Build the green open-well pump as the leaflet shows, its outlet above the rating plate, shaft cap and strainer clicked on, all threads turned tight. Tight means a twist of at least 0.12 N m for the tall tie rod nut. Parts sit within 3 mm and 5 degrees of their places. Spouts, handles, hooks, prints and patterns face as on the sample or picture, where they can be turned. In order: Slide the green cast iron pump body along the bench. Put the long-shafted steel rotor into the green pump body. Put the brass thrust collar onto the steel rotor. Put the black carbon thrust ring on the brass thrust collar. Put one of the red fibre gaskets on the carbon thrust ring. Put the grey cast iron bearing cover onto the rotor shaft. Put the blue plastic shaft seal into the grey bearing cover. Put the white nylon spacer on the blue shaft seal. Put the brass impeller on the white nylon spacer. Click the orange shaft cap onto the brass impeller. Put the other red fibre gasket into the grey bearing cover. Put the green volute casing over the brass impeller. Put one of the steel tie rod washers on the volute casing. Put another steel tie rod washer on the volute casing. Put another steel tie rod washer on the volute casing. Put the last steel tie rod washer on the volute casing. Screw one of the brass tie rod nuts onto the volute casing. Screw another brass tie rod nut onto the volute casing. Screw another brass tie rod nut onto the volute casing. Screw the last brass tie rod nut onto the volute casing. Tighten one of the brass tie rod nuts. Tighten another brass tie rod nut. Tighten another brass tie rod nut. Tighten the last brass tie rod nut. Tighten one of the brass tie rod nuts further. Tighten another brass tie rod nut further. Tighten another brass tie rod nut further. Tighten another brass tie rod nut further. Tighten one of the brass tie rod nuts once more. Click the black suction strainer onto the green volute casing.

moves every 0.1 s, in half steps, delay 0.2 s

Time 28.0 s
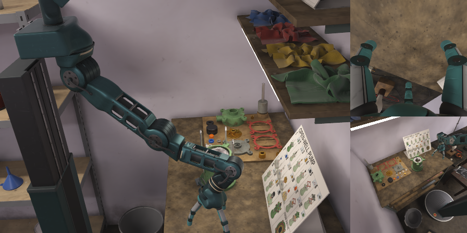C528 R512741494500600500600500497148t500416653i573542653m427542653e473661517

hold
R500494500e500494500
R500480500e500480500
R500466500e500466500
R500462500e500460500
R499470501e500466500
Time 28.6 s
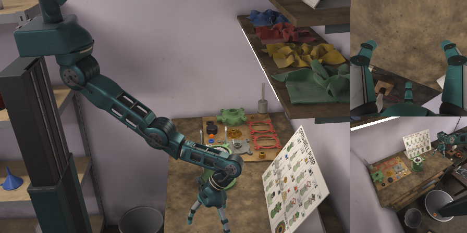C528 R513738494500600500600500497148t500416653i573542653m427542653e472659517

R499484501
R500496500
hold
hold
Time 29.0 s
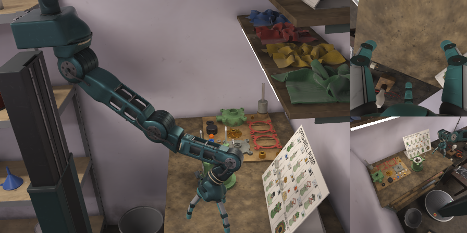C528 R512733494500600500600500497148t500416653i573542653m427542653e472653517

hold
R504494504501494501500t500503500i498499500m502499500
R510488510501486501500t500508500i493496500m507496500
R516484518504478501500t500512500i490494500m510494500
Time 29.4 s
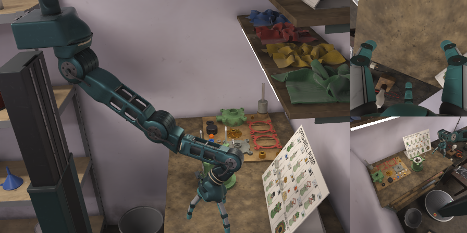C528 R513733494500600500600500498148t500416653i573542653m427542653e473653517

R518484524506470503500t500510500i491495500m509495500
R524482527507464501500t500507500i491495500m509495500
R524482530507462501500t500505500i491495500m509495500
R523482531507462501500t500505500i491495500m509495500
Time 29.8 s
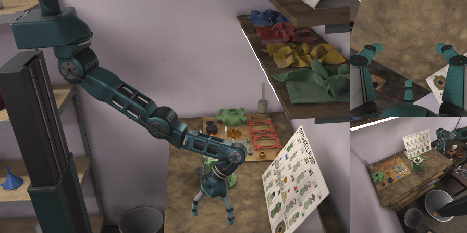C528 R516730498498600503599501516126t500429653i562536653m438536653e475650519

R523480534508462503500t500506500i491495500m509495500
R523480537510462501500t500507500i491495500m509495500
R523480537508462500500t500508500i490494500m510494500
R521480538508462500500t500508500i490494500m510494500
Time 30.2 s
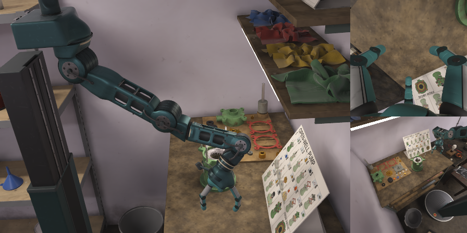C528 R521726505495600508591501542104t500436653i550529653m449529653e479647523

R520478540508464500500t500508500i490494500m510494500
R520478542511464500500t500508500i490494500m510494500
R519476541513462499500t500508500i489494500m511494500
R520476542511462497500t500511500i489494500m511494500
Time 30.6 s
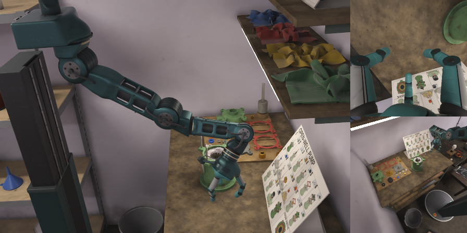C528 R525721514492599513576497565078t500447653i538522653m462522653e480647529

R519476544511462497500t500512500i495497500m506496500
R519474547511464497500t500513500i495497500m505497500
R519472549513464496500t500513500i496498500m504498500
R517472551514464497500t500505498i491495497m508495497
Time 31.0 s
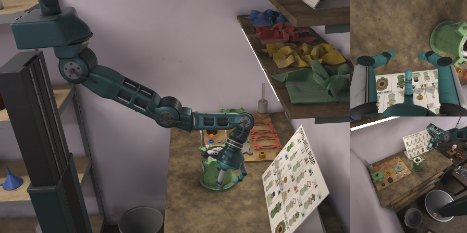C528 R529716523489598519555490583053t500460653i528516653m472516653e480649534

R517472551514464497500t500516493i477487489m522487489
R517470551514464494500t500504499i496498499m504498499
R516470555514464494500t500511497i491495496m509495496
R513468558516464496500t500495503i512507505m488507505
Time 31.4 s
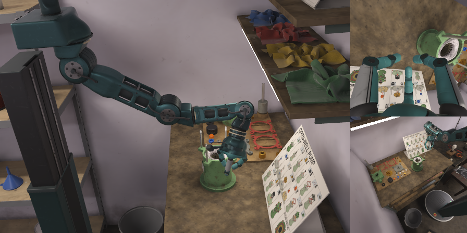C528 R532710534485596525531481593019t500476649i513507647m487507647e480649538

R514466559517466494500t500495503
R514466562518466493500
R513466564517466491500
R512466565517466491500
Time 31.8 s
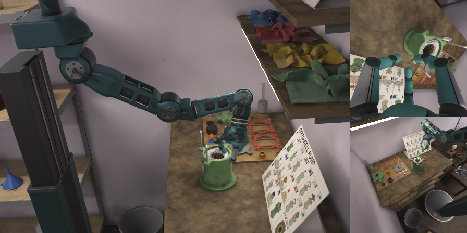C528 R535704546482593531506469595035t500473652i522512652m478513652e481648543

R510466569518466493500
R510466572518466493500
R509466574518468493500
R507470575520470491500
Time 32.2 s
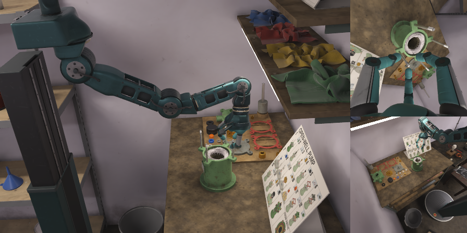C528 R537695563477589539477457587039t500472653i524514652m476514652e481646549

R507478569518474493500
R503492554514482494500
R503504534510488496500
R500506517
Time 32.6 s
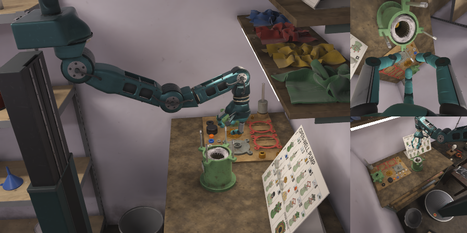C528 R538691576474586544461449576039t500472653i524514652m476514652e482644553

hold
hold
hold
hold
hold
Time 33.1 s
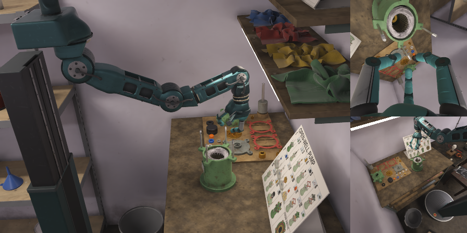C528 R538691579473585546457447573039t500472653i524514652m476514652e482644555

hold
R500516500
R499534499
R497550497500498500500
R500556497
R499554499
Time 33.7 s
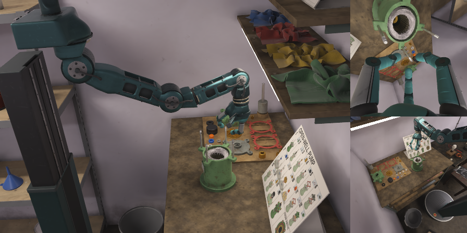C528 R538696579473585546457447573039t500472653i524514652m476514652e481646555

R496542499
R484524490
R474508483
R474502472
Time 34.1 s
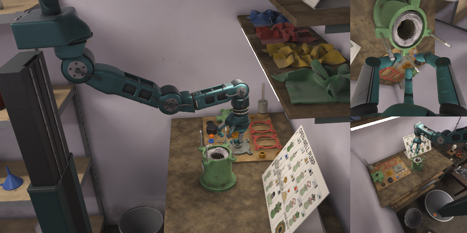C528 R537706578473585546456447573039t500472653i524514652m476514652e480649554

R476502462
R474502449
R470500439
R469498432t500496500
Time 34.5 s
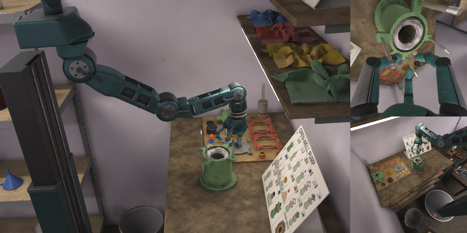C528 R536707576473585545454447572038t500474652i524514652m476514652e477653552

R469500432
R470500439t500497500
R469500444
R469500446
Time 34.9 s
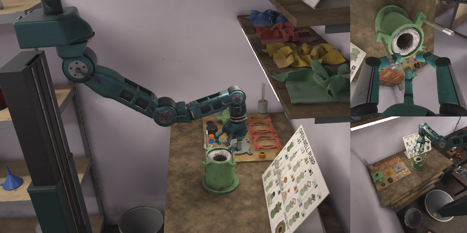C528 R534707567473585545453447571039t500473652i524514652m476514652e475656548

R469500446
R466500444
R467500445t500497501
R490500462
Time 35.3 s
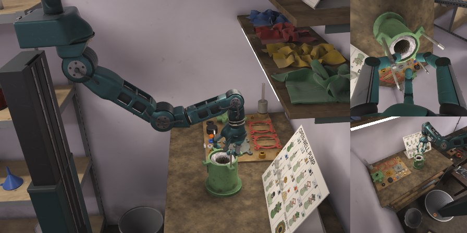C528 R531707560473585545453447571039t500472652i524514652m476514652e473659544

R515500479
R527500473
R527498465
R514500460t500501500
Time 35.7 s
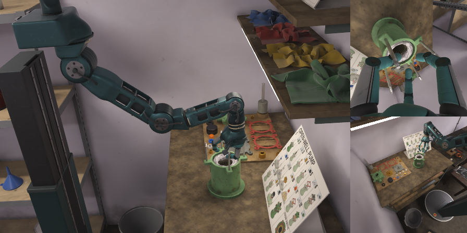C528 R531707554472585545455447572039t500471653i524514652m476514652e474658542

R500500466t500501500
R494500480
R496498493t500501499
hold
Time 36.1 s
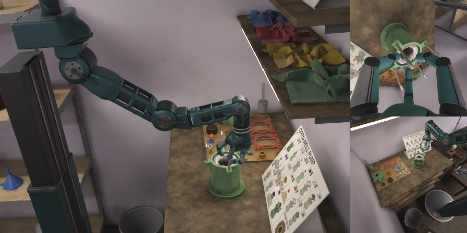C528 R534707547473585546457447573040t500470653i524514652m476514652e476654538

Rt500501500
R501500499
hold
hold
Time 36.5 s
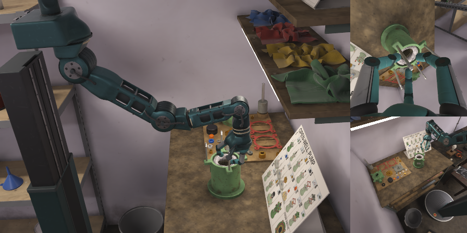C528 R534707546473585546456447573039t500472652i524514652m476514652e476655537

hold
R494502500500502494500
R490502499500506489500
R484504499500508483500
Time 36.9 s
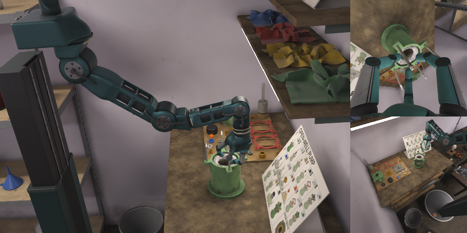C528 R534707546473585545456447573039t500472653i524514652m476514652e476655537

R484502499501508479500
R482504499501510479500
R482502499501510479500
R483502500501510479500
